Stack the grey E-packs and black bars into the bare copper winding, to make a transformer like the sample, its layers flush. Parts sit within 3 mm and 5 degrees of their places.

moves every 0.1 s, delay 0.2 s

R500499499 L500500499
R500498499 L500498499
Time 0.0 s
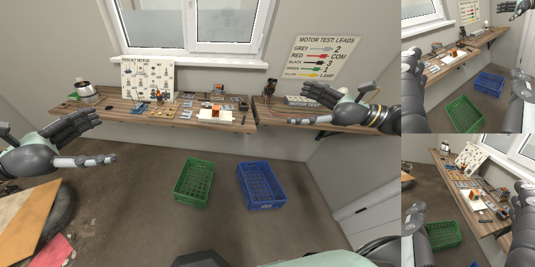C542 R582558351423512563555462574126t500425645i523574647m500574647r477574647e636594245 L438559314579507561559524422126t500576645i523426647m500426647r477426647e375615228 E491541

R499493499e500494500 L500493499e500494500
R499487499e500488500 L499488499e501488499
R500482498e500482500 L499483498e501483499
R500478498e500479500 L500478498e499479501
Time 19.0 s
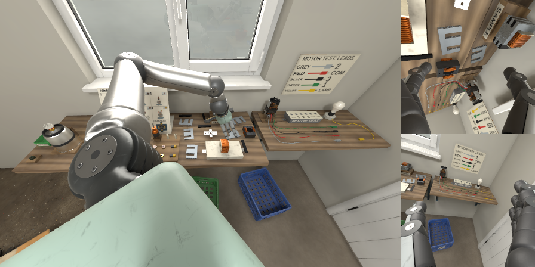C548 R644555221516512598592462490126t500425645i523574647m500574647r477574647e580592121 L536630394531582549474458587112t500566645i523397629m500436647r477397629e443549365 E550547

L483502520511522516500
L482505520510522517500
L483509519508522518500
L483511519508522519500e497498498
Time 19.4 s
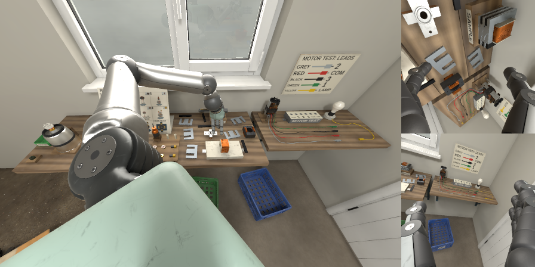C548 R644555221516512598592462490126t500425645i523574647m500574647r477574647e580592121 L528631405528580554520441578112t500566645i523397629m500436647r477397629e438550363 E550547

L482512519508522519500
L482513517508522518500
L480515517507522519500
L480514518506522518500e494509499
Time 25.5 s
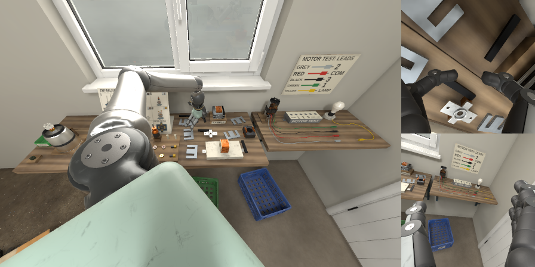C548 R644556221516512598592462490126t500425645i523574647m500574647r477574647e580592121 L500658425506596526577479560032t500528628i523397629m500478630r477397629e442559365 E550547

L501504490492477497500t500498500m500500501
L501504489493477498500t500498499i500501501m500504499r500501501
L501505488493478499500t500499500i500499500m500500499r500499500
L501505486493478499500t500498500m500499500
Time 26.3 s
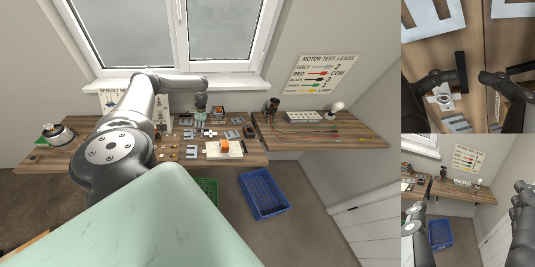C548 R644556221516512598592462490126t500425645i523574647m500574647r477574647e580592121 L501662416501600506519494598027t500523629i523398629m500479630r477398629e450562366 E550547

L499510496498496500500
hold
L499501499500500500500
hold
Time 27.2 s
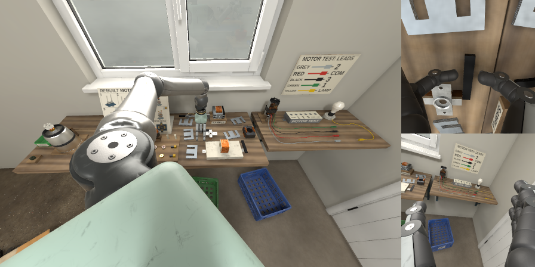C548 R644556221516512598592462490126t500425645i523574647m500574647r477574647e580592121 L501667413500600500503500600026t500523629i523398630m500479631r477398630e453564367 E550547

L499510499
L499508499
L500504500t500498500m500503500
L500503500t500496500m500504501
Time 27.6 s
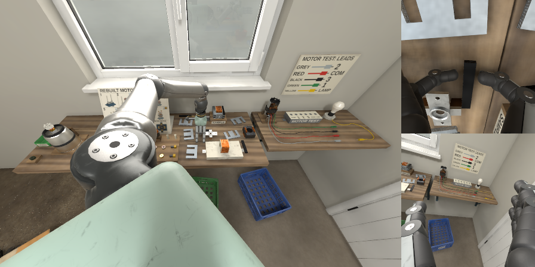C548 R644556221516512598592462490126t500425645i523574647m500574647r477574647e580592121 L501671413500600502503498600026t500523629i523398630m500479630r477398630e453566366 E550547

Lt500496500
L499504500t500496500m500504501
Lm500504501
L499503499t500497501m500504501
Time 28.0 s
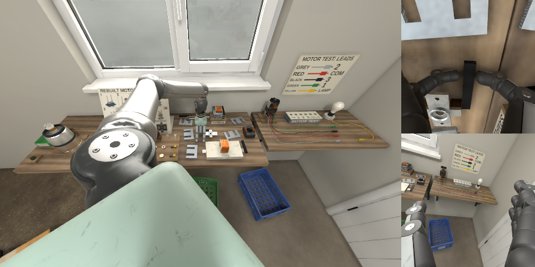C548 R644556221516512598592462490126t500425645i523574647m500574647r477574647e580592122 L501672413500600502503498600020t500520629i523398629m500482630r477398629e453567367 E550547

Lm500504501
Lt500497500m500504501
Lt500501500m500501500
Lt500495497i500502501m500509495r500502501
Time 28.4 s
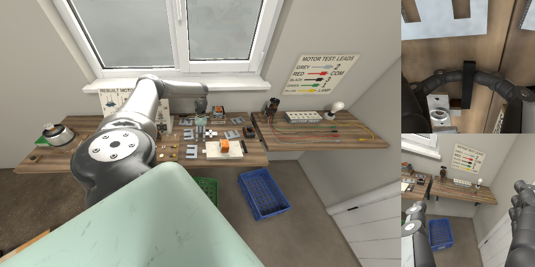C548 R644556221516512598592462490126t500425645i523574647m500574647r477574647e580592121 L501671413500600502503498600014t500517629i523397629m500486630r477397629e453567367 E550547

Lt500490494i500505504m500517490r500505504
L499497500t500486492i500508506m500521486r500508506
L499490500i500509507m500520487r500509507
L500484500t500485492i500507506m500522486r500508506
L500479499i500504503r500504503
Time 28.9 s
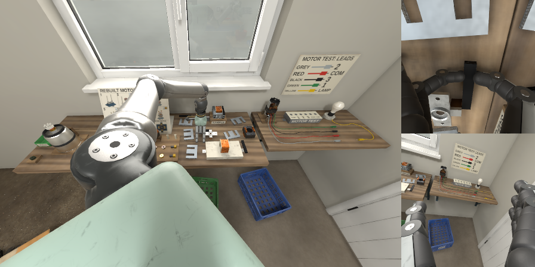C548 R644556221516512598592462490126t500425645i523574647m500574647r477574647e580592121 L501671413500600501503499600011t500516628i523400631m500488629r477400631e453566367 E550547

L500476499501499500500
L503475497502498499500m500523484r500499499
L508473494504495497500
L515468490507489495500
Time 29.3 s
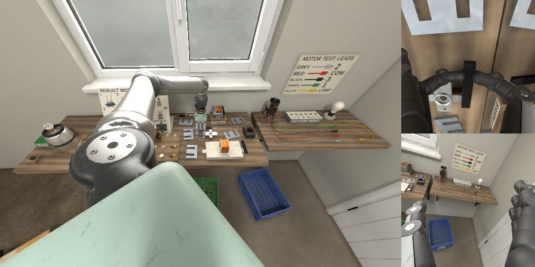C548 R644556221516513598592462490126t500425645i523574647m500574647r477574647e580592121 L501664413500600502503498600010t500515628i523410639m500488630r477413641e450563366 E550547

L522463484511484493500
L528461479514480491500
L531464475513477489500
L533470472509475486500
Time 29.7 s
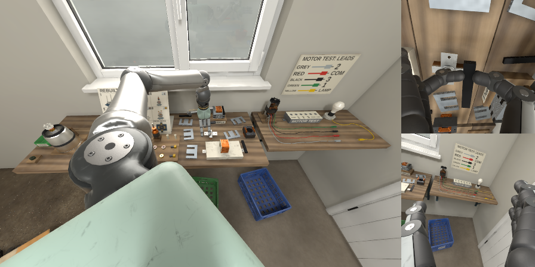C548 R644556221516512598592462490126t500425645i523574647m500574647r477574647e580592121 L508649409506599514487487598010t500515628i523410640m500488630r477416643e442559365 E550547

L532479470505475485500
L530490468501474485500e511499503
L529499466497474486500e518498505
L528506464494474487500e522502506
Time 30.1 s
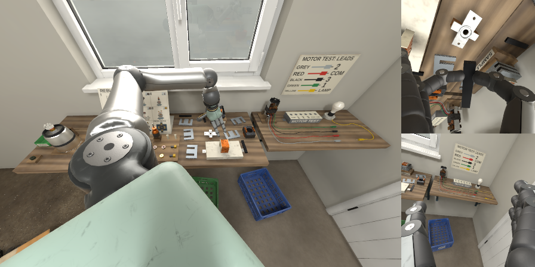C548 R644556221516512598592462490126t500425645i523574647m500574647r477574647e580592121 L520637399515594531454479586010t500515628i523410640m500488630r477416643e439558364 E550547

L526510463491474489500
L522511462487474492500
L520510462484475496500e536495505
L518511461483475500500e542485505
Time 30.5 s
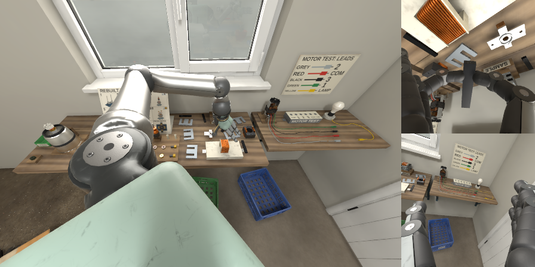C548 R644556221516512598592462490126t500425645i523574647m500574647r477574647e580592121 L535639382521593532419498558010t500515628i523410640m500488630r477416643e449559367 E550547

Re500500500 L515512463484476504500e546483502
Re500500500 L513515465484477507500e548484499
L510518470485479508500e543488497
L506523479489486506500e532500496
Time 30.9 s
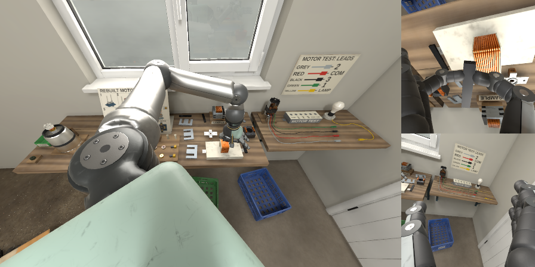C548 R644556221516512598592462490126t500425645i523574647m500574647r477574647e580592121 L543644365512598515403508523010t500515628i523410640m500488630r477416643e466554368 E550547

L503528487494493503500e518514498
L500529494498497501500e511517498
L498523499
L499512500
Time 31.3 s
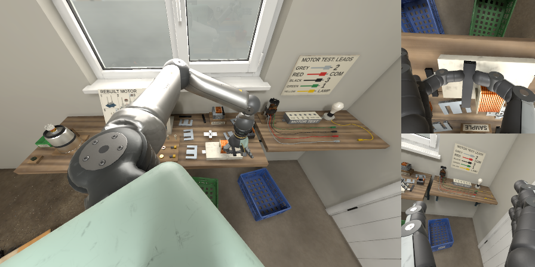C548 R644557221516512598592462490126t500425645i523574647m500574647r477574647e579593121 L546655355500600500400500500010t500515628i523410640m500488630r477416643e479555367 E550547

hold
hold
hold
L494504505502499499500
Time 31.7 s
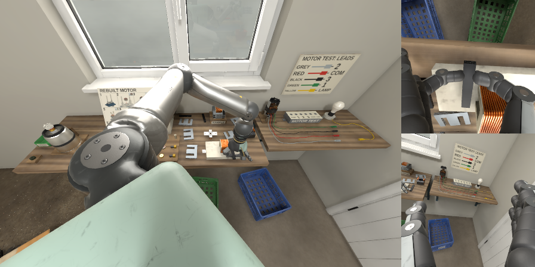C548 R644556221516512598592462490126t500425645i523574647m500574647r477574647e580592121 L546661354500600500400500499010t500515628i523410640m500488630r477416643e481557367 E550547

L490510510503498499500
L491509508
L494505505
L497503502501500500500
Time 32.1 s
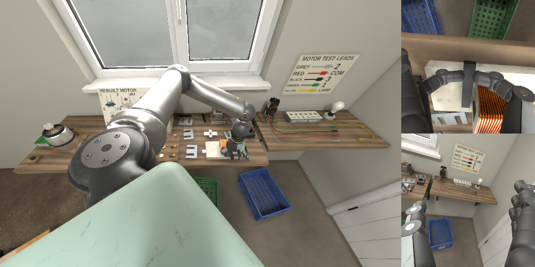C548 R644556221516512598592462490126t500425645i523574647m500574647r477574647e580592121 L544664357501600503400501497010t500515628i523410640m500488630r477416643e479558367 E550547

L499502500t500490494i500501500m500518488r500496498
Lt500496498i500501500m500507497r500499499
Lt500501500i500499500m500500501r500501500
Li500499500m500499500r500501501
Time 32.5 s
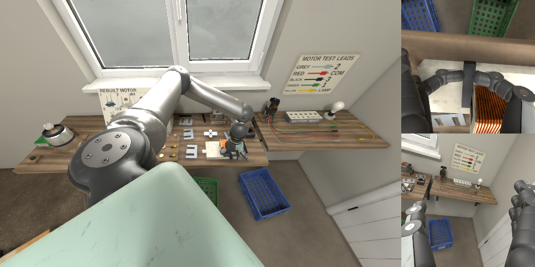C548 R644556221516512598592462490126t500425645i523574647m500574647r477574647e580592121 L543665358501600504400501497010t500515628i523412640m500488630r477415642e478559367 E550547

Lt500501500i500499500r500503502
Lt500501500m500499500
Lt500503500i500498499m500497500r500497498
Lt500505500i500494496m500494500r500490494
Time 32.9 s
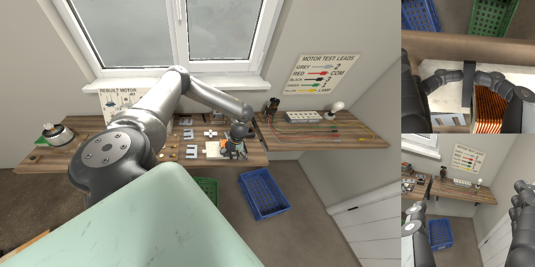C548 R644556221516512598592462490126t500425645i523574647m500574647r477574647e580592121 L543665358501600504400501498014t500517629i523410639m500486631r477416643e479559367 E550547

Lt500505500i500495496m500494500r500487491
Lt500502500i500495496m500494500r500487491
L499499499i500493494r500491493
L500495494498500500500i500492493r500492494
